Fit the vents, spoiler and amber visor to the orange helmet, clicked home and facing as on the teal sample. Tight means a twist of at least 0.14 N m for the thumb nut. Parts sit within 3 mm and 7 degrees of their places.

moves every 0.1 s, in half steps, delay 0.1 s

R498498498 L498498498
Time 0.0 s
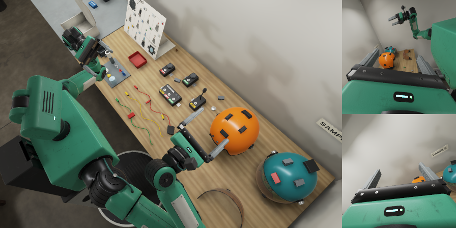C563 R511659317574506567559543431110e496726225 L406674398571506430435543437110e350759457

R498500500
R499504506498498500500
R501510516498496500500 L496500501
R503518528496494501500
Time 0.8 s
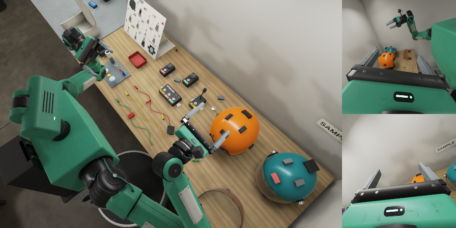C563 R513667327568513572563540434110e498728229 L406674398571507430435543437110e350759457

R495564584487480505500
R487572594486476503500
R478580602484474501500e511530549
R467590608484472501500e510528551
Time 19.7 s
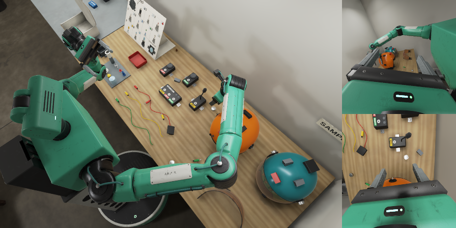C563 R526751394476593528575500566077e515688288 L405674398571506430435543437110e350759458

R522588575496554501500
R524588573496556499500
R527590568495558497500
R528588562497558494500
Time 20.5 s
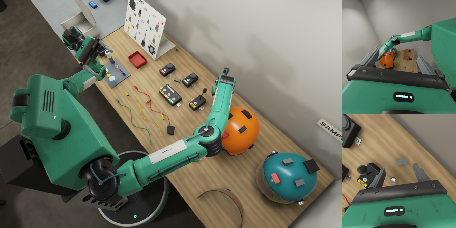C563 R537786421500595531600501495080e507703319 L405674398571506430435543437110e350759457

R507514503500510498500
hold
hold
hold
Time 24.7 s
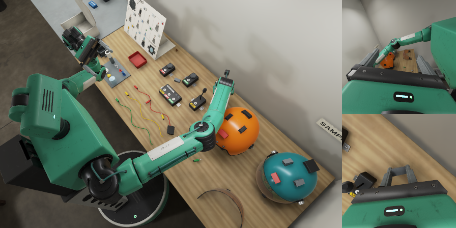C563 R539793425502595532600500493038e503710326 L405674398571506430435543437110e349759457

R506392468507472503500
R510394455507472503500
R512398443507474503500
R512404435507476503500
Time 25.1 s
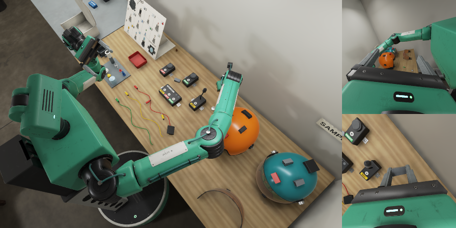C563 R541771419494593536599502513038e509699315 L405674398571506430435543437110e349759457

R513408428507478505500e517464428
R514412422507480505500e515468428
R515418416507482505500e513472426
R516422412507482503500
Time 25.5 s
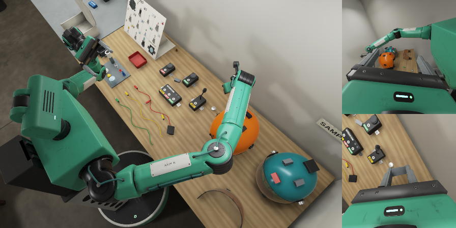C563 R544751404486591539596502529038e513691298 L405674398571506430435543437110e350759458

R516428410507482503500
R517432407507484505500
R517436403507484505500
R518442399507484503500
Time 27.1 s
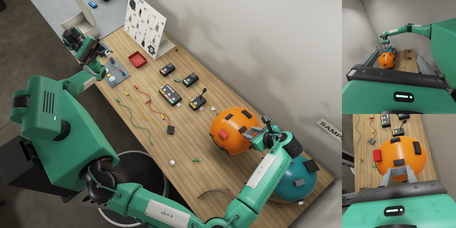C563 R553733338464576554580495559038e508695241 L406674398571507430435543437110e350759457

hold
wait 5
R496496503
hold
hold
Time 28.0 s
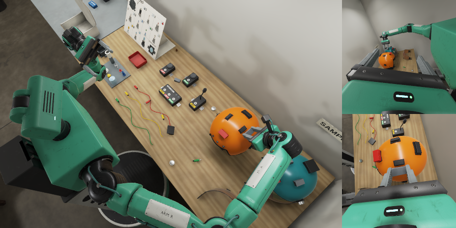C563 R553733338464576554580495559038e508695241 L406674398571507430435543437110e350759458

hold
R493500505
R486502513
R481504520500498500500
R480506522
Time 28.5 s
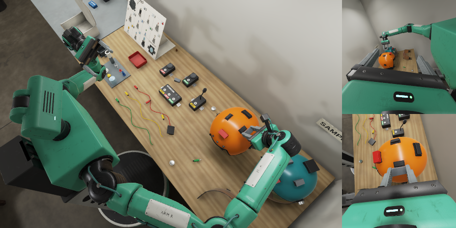C563 R552734340464576554580495559038e509695242 L406674398571507430435543437110e350759457

R481510520
R486514515502500498500
R491516508
R493516505
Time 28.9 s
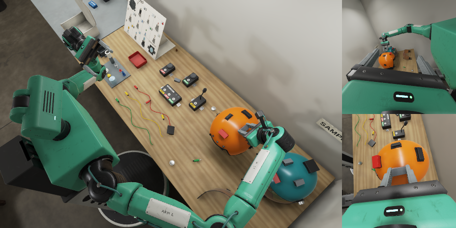C563 R549736344464576554580495560038e509696243 L406674398571507430435543437110e350759458

R494512503
R494514503
hold
hold
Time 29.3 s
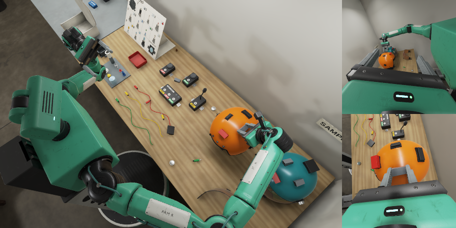C563 R549737344465576555580494560038e509696243 L405674398571506430435543437110e350759457

R492510500
R491506498
R493506495
R495508495
R499508496
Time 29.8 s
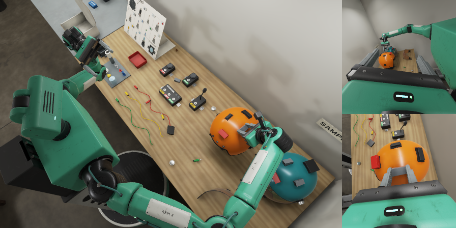C563 R549737344465576555580494560038e509696242 L406674398571507430435543437110e350759457

R502508498
R503504504e505494513
R501498506
R499494506
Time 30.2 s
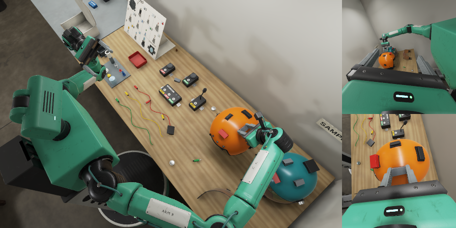C563 R549738344464576555580494560038e509696243 L406674398571507430435543437110e350759458

R495494507
R493494505
R491492506
R488492502
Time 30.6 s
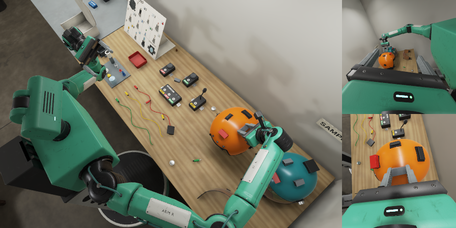C563 R549738345465576554580495560038e509696243 L406674398571507430435543438110e350759458

R486494501
R487494498
R489496496
R492496500
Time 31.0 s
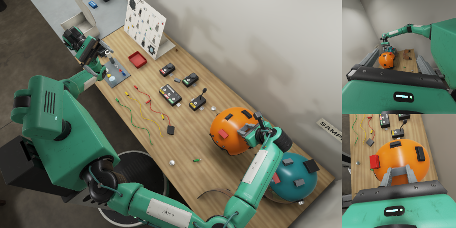C563 R549738344465576555580494560038e509696242 L406674398571507430435543437110e350759458

R494496501
hold
hold
R494496501
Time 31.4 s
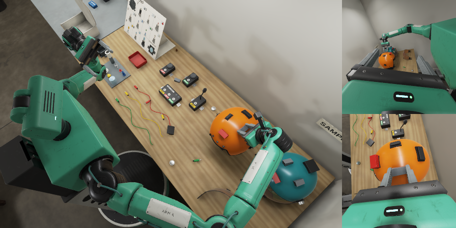C563 R549738344465576555580494560038e509696242 L406674398571507430435543437110e350759458

hold
hold
R494500501
R494502501
R494502501
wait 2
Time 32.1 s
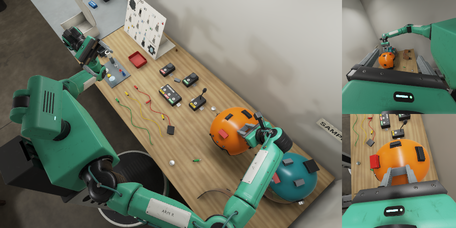C563 R549738344465576555580494560038e509696242 L406674398571507430435543437110e350759458

R493508503
R491514508
R488524512
R485534517
R481540520
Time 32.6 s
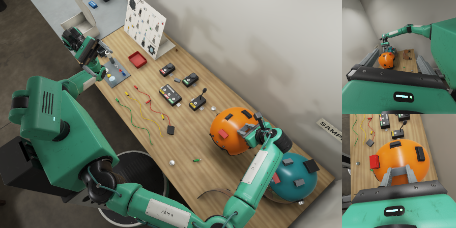C563 R549738344465576556580493559038e509696243 L405674397571507430435543438110e350759457

R480546522
R480548522
R481544520
R484532513
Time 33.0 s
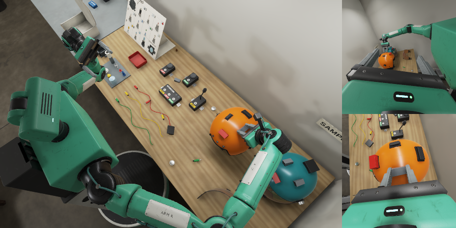C563 R549739345466575556580492559038e509697243 L405674397571507430435543438110e350759457

R489518506
R492506501
R496496499
R496494499
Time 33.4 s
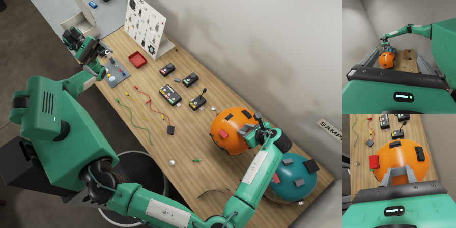C563 R549739345465575556580493559038e509697243 L406674398571507430435543437110e350759457

hold
hold
R494496501
R494498501496498501513
hold
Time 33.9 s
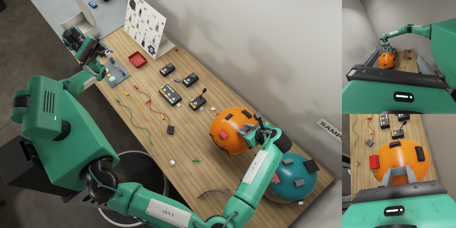C563 R549739345465576556580493559038e509697242 L406674398571507430435543437110e350759458

R496498501498498500500
hold
R498498498
R499492496
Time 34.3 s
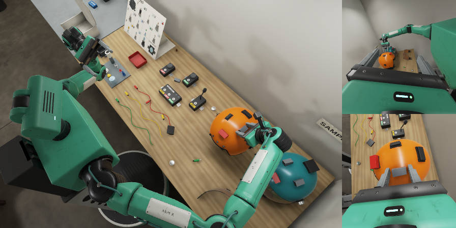C563 R549739345465576554580494560051e509697243 L405674398571507430435543437110e350759458

R502484491
R506476487
R509466482e500484502
R512454475
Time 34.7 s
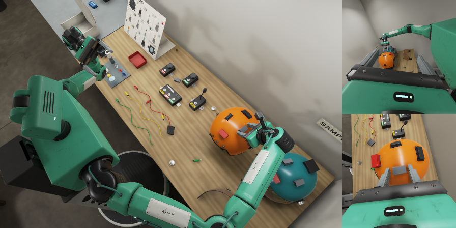C563 R550736343464576554580494560051e509696242 L406674398571507430435543437110e350759458

R513448471
R512454475
R509464482
R504480491
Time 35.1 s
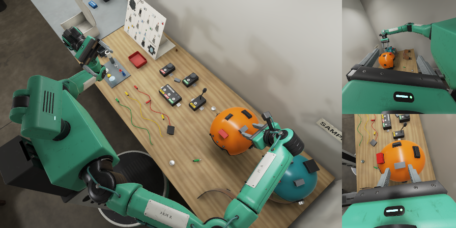C563 R553726338464576554580494560051e508693241 L406674398571507430435543437110e350759457

hold
hold
hold
B500499500
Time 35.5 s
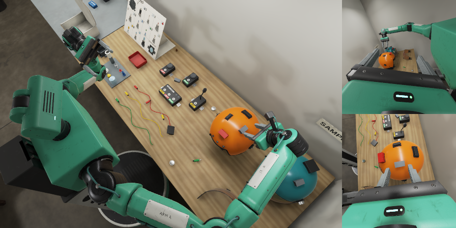C563 R554724337464576554580494560051e508692241 L406674398571507430435543437110e350759457

B503492500
B509478501
B515463502
B518454502
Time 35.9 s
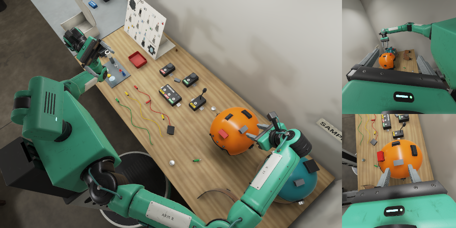C563 R557723335465577554580494560051e512692239 L409674396572506430435543437110e353759455

B519451502
B518454502
B514463501
B509477500
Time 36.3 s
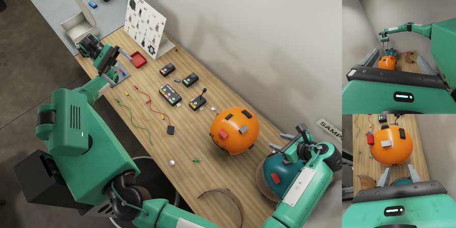C563 R578725323464576554579495561051e531692229 L430674383572507431435543437110e371759444

hold
hold
hold
hold
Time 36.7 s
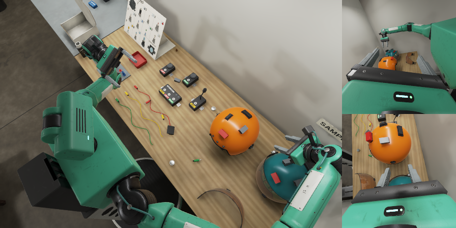C563 R580724322464576554579494561051e536692226 L432674383572506431435543437110e376759441

hold
hold
hold
hold
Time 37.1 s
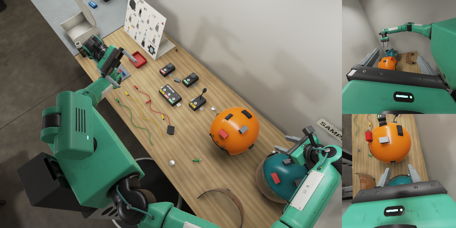C563 R581724322464576554579495561051e536692226 L433674382572507431435543437110e376759441

hold
L498500500
L507500503500502502500
L518500507499502504500e495494505
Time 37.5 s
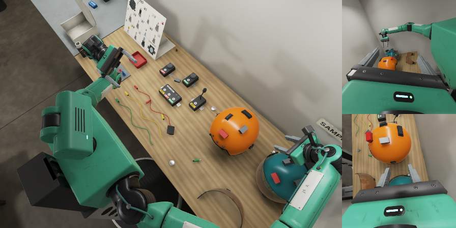C563 R581724322464576554579494561051e536692226 L433674382572507431435543437110e376759441

L529502513497504507500e487490508
L540506519496504509500e486486511
L551510523496504511500e486482513
L564520529495502515500e483478515
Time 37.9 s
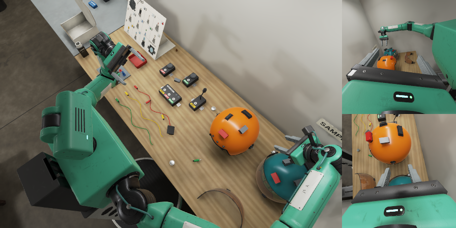C563 R581724322464576554579494561051e536692226 L441675385569509428431538438110e374757443

L578530534493502518500e479474518
L587546543493498520500e475472519
L595566553494494521500e471472518
L597586561494492523500e469468518
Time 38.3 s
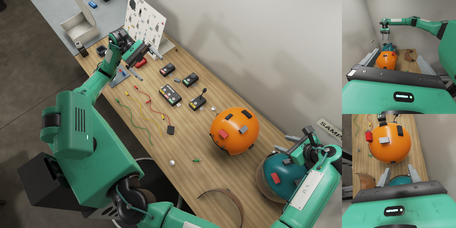C563 R581724322464576554579494561051e536692226 L459683393567515428426525437110e370751447

L595608572497488527500e467462520
L589630583499484529500e465464519
L576650594501480528500e464466515
L558666603503476528500e462466513
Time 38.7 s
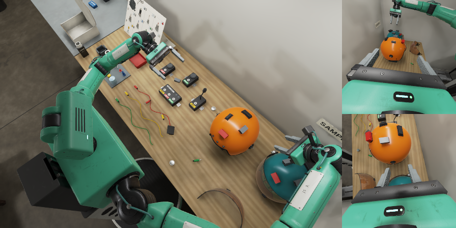C563 R581724322464576554579494561051e536692226 L479708409569527433429509430110e363744451

L535676611507474529500e462466513
L509680616512474530500e465466511
L488676618513476528500e467468508
L469668616513478526500e469472506
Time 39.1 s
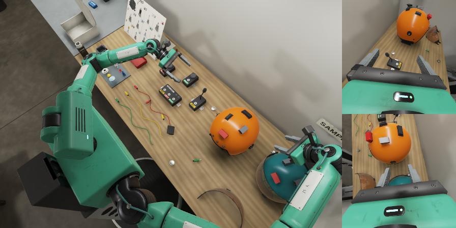C563 R581724322464576554579494561051e536692226 L486746433572546448441499419110e355737453

L451656609513478526500e472476505
L441636598515480524500e474478503
L439612587514484520500e480478504
L442590570512488518500e486484503
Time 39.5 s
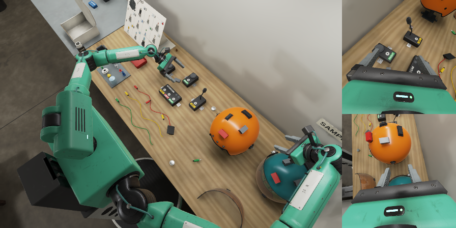C563 R581724322464576554579494561051e536692226 L475778456569563463454498411110e348732454

L451566554509490515500e492492501
L466544535508494509500e496496501
L481520518
L493506505
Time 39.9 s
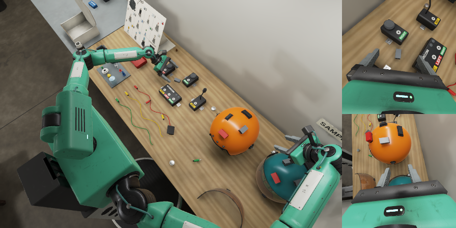C563 R581724322464576554579494561051e536692226 L467791466565570471459500409110e344729454

L498498498500500502500
L500498498
hold
hold
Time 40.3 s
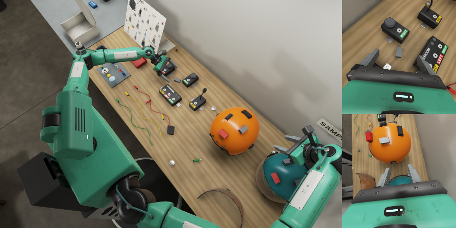C563 R581724322464576554579494561051e536692226 L466791466564571471459500409110e344729454

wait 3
L498498498
L500500498500500500488
L502504498
L507512495500498500461
L512520490
L518528486500500500460
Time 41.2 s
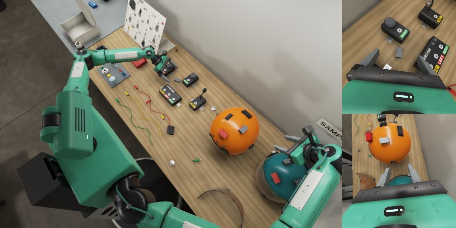C563 R581724322464576554579494561051e536692226 L467792466565571472460500408108e345730454

L520532486500500500464
L518532488500498500479
L515526491
L511520492
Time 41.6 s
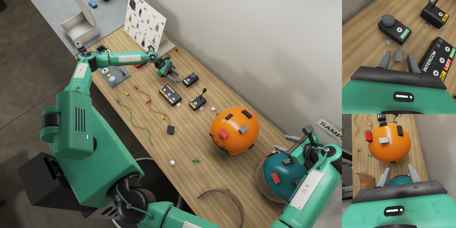C563 R581724322464576554579495561051e536692226 L471799464565571472460500408047e350734454

L507512495
L504506497
hold
hold
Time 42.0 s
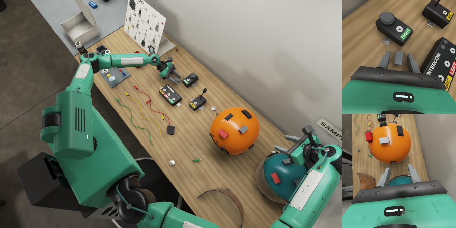C563 R581724322464576554579494561051e536692226 L473803462565571472461500408047e352736453

hold
hold
hold
L498496498
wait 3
L498498500500500498460
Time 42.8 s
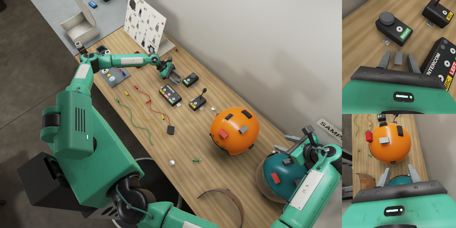C563 R581724322464576554579494561051e536692226 L473802462565571472461500408047e352735453

L498498500500500498460
L498498498500500500460
L498498498500500500479
hold
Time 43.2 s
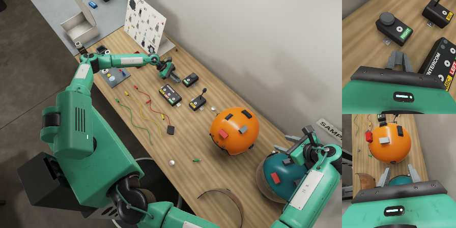C563 R581724322464576554579494561051e536692226 L473802462565571472461500408020e351736453

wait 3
L500492498
L500482498
L502466498498498502500
L505450495497494505500
